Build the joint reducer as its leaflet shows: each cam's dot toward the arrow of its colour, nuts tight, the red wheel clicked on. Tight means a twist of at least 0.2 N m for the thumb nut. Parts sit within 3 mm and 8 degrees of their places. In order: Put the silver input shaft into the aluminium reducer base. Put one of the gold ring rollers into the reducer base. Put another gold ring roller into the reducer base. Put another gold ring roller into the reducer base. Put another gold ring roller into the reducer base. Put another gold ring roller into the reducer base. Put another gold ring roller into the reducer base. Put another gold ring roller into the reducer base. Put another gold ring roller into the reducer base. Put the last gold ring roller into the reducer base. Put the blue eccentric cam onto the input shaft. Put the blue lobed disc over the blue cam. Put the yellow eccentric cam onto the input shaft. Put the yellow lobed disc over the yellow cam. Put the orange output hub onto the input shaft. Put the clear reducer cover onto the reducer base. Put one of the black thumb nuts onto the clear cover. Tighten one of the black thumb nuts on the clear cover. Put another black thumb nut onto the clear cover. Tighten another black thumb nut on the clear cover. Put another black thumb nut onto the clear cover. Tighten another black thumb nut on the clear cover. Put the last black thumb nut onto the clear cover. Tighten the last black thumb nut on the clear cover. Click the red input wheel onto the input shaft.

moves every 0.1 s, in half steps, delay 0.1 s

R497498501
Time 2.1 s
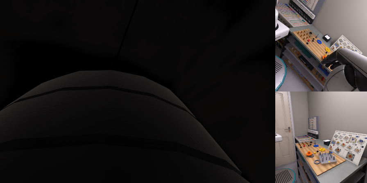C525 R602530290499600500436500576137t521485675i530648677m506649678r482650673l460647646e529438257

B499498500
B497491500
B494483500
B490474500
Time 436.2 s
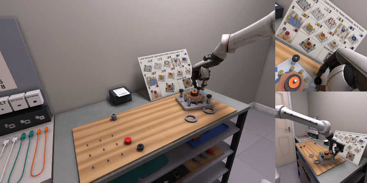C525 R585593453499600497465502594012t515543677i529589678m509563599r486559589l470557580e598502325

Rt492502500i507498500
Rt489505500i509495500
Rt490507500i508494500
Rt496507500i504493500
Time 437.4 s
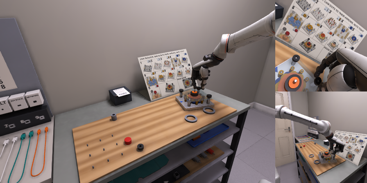C525 R585593453499600497465502594000t507552677i537581678m509563599r486559589l470557580e598502325

Rt506505499
Rt506505499
Ri497494498
Rt505507498i498493497
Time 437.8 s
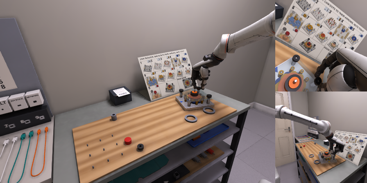C525 R585593453499600497465502594001t508550677i535582679m509563599r486559589l470557580e598502325

Rt502504499i499496498
Rt498499500i502501499
R501498498t496497500i503503500
Rt499495500i501504500
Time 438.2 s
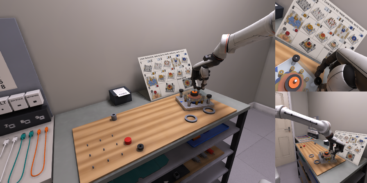C525 R585593453499600497465502594003t506549677i537583678m509563599r486559589l470557580e598502325

Rt505493500i495506500
Rt512493500i488507500
Rt515495500i486505500
Rt498501500i501499500
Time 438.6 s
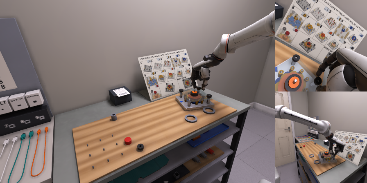C525 R585593453499600497465502594014t517542677i527591678m509563599r486559589l470557580e598502325

Rt501500500i497501500m500499504r500499502l500499502
Rt503499500i496501500m500499506r500500503
Ri493502500r500500503l500500502
R499498497501500498500i496501500m500500503r500500503l500500502
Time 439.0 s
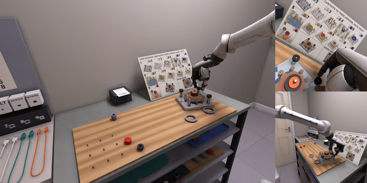C525 R585593453499600497465502594015t520541677i523592678m509562604r486559591l469557582e598502325

R497500497503500497500r500499502
R495500496505500497500
Rr500499501l501499501
hold
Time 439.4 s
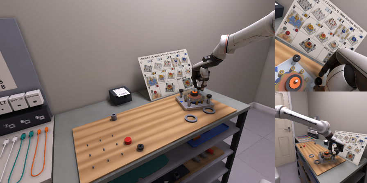C525 R585593453501600500465501594015t521541677i521592678m509562605r486558593l469556584e598502324

Rl501499501
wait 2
Rt500504500i500496500
Rt500505500i500494500
hold
Rt501501500i501494500
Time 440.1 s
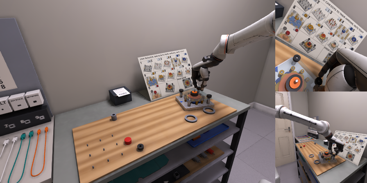C525 R585593453501600499465501594011t521543677i522588678m509562605r486557594l470555585e598502324

Rt500502499i500497499
Rt501510497i501490497m500500498r500500498l500500498
R501500498t502518495i503484494m500499495r500500496l501500496
Rt502522494i503481493r500500496l501501496
R501498498500502500500m500500495r500500496l501501496
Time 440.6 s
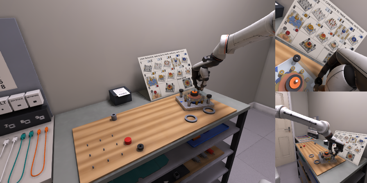C525 R585593453501600499465501594008t521544676i522586678m509561602r486557591l470555582e598502324

R501498498500512500500t502520494m500500495r500500496l501501496
R500498500502520501500i503481494r500500496
R501498498502524501500m500500496r500501496l500501497
R501498498500526500500t503520494m500500496r500501496l500501497
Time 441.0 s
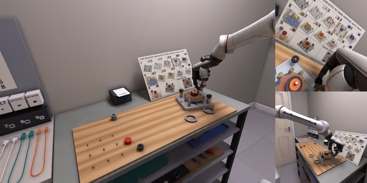C525 R585593453500600499475501597008t520545676i522585678m509561597r486557586l470557577e597501322

R500498500501524498500
R500498500501522498500m500500496r499501496l500501497
R501498498501514498500
Rm500501497r499501497l500501498
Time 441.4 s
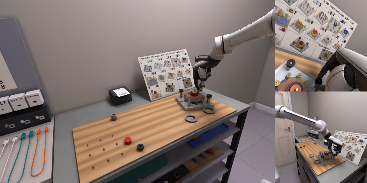C525 R585593453500600499492501600008t520545676i522585678m510562593r486558582l470558574e596501321

hold
Rt504520494m500502498r500502499l500501499
R501498498500502500500t505525492i504477491
R501500498500514500500t506535487i506467486
